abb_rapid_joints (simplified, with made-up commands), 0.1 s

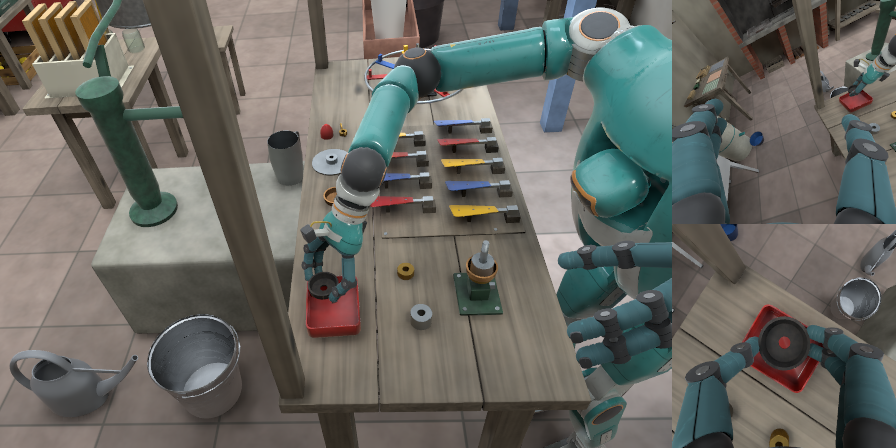R joints 89 42 -67 82 66 -69 132, 637 -73 910, 42 15 -90, 32 -95 -1, 48, tips 0 -33 145, 12 32 146, -12 32 147. L joints 40 86 26 125 -93 75 -87, 462 300 1268, 84 -33 -42, -50 -77 -39, 126, tips 0 75 145, 12 -74 147, -12 -74 147. Torso joints 458. Camera 715 518 1657, -13 -69 -71, -96 27 -9
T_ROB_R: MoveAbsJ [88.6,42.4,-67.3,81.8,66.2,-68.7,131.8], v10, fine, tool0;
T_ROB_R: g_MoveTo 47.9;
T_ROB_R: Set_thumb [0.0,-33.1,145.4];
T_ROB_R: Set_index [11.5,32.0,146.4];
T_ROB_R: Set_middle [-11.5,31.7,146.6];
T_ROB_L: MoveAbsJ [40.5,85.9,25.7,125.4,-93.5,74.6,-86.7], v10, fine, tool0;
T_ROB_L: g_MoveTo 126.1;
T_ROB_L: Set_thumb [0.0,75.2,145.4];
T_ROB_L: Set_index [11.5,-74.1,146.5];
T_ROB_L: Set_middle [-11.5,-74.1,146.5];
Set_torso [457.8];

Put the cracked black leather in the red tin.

T_ROB_R: MoveAbsJ [88.7,40.8,-67.6,79.8,67.5,-69.8,130.9], v80, fine, tool0;
T_ROB_R: g_MoveTo 33.2;
T_ROB_R: Set_thumb [0.0,-26.7,144.4];
T_ROB_R: Set_index [11.5,28.1,146.1];
T_ROB_R: Set_middle [-11.5,26.3,145.7];
T_ROB_L: MoveAbsJ [40.5,85.8,25.7,125.3,-93.5,74.6,-86.7], v10, fine, tool0;
